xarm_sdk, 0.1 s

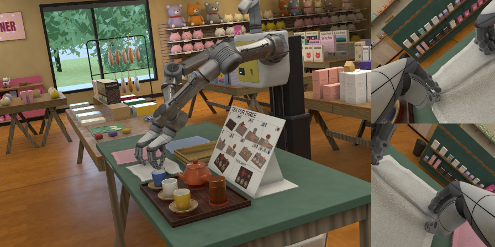R 743 50 19, 1 0 -100, 100 7 1, 29, tips 15 28 134, 25 73 135, 6 73 135, -11 73 131. L 747 234 47, 1 0 -100, -100 7 -1, 0, tips 17 -39 134, 26 -53 135, 3 -53 135, -11 -51 131. Base. Camera 1191 1855 593, -34 -92 -21, -92 37 -11
right.set_servo_cartesian([743.5, 50.4, 19.4, 179.7, 0.0, 94.1])
right.set_gripper_position(234)
right.move_thumb(14.9, 28.4, 134.4)
right.move_index(24.7, 73.2, 135.4)
right.move_middle(6.4, 73.1, 135.4)
right.move_ring(-11.3, 73.4, 131.1)
left.set_servo_cartesian([746.7, 233.6, 46.7, -179.5, 0.2, -94.2])
left.set_gripper_position(0)
left.move_thumb(16.7, -38.9, 133.7)
left.move_index(26.2, -52.9, 135.4)
left.move_middle(2.9, -52.9, 135.2)
left.move_ring(-11.5, -50.6, 131.4)
base.move(0.0, 0.0, 0.0)

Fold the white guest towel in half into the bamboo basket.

right.set_servo_cartesian([743.5, 50.0, 16.6, 179.6, 0.0, 94.1])
right.move_thumb(14.7, 27.9, 134.6)
right.move_index(25.2, 73.7, 135.9)
right.move_middle(6.3, 73.3, 135.4)
right.move_ring(-11.3, 73.1, 131.1)
left.set_servo_cartesian([746.7, 233.7, 46.6, -179.6, 0.2, -94.2])
left.move_thumb(21.6, -77.5, 114.3)
left.move_index(18.2, -30.4, 124.1)
left.move_middle(5.6, -40.9, 128.8)
left.move_ring(-11.5, -51.1, 131.5)
base.move(0.0, -0.1, 0.0)
